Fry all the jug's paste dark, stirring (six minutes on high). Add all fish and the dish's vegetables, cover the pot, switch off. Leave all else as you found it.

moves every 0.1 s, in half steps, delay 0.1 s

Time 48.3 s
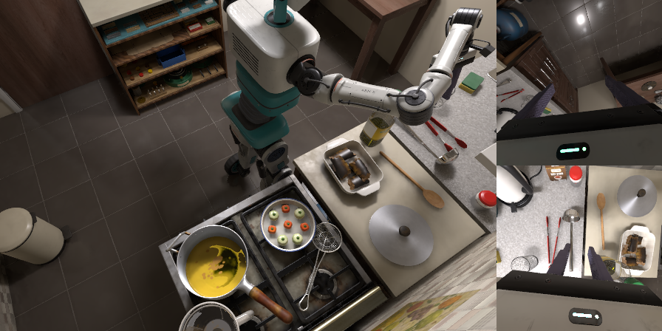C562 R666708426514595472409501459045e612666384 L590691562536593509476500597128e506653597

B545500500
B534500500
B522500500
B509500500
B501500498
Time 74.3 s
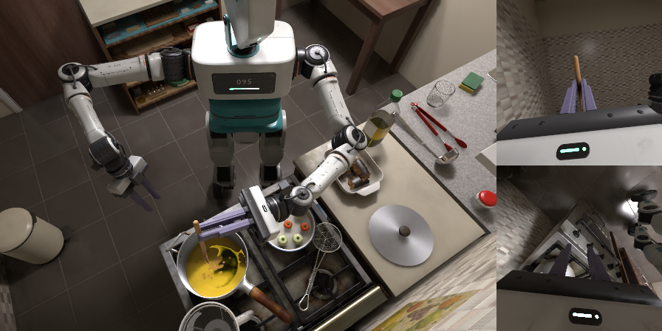C562 R419746347530592477539511592040e362681428 L470669298410478462461500592011e578702380

R542558498482516469500 L500512500504498495500
R540556501482516469500
R535554503480514470500
R533554503479516472500
R533552505479516472500
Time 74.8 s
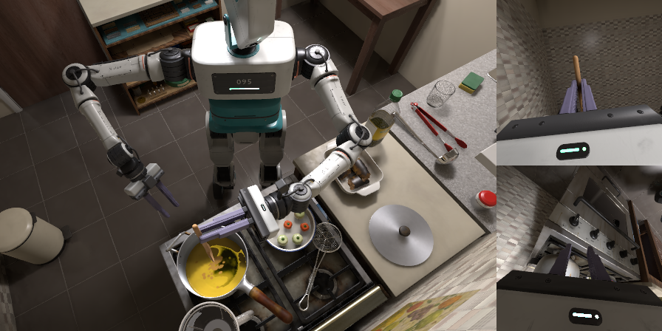C562 R431762346550575457554512583040e359690436 L470673298410483459458500591011e580700380

R530548506481514473500
R520536504485512479500
R516522504491508485500
R516514504492504488500
R510516502493506491500
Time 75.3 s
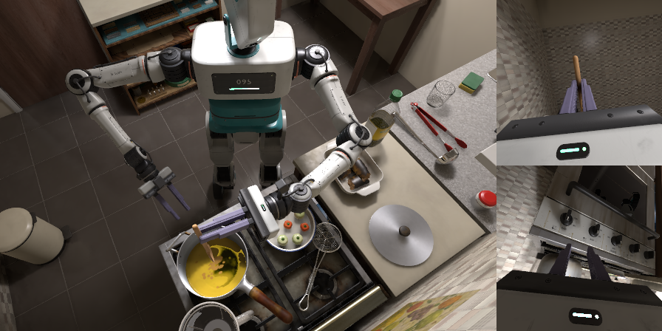C562 R438773347558556441566510574040e359694436 L470673298410483459458500591011e580700380

R506520500492506493500e504526502
R512524503489508489500e502546512
R519536506484512481500e509556495
R527546509480516475500
R530548512478516474500
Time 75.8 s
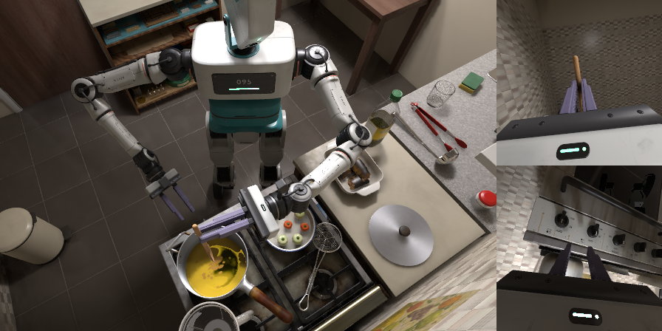C562 R441780348559543431573509568040e361703435 L470673298410483459459500591011e580700380

R525546512477516476500
R525546512477516476500
R523542512477516476500
R520536510480514479500
R516528509484512485500
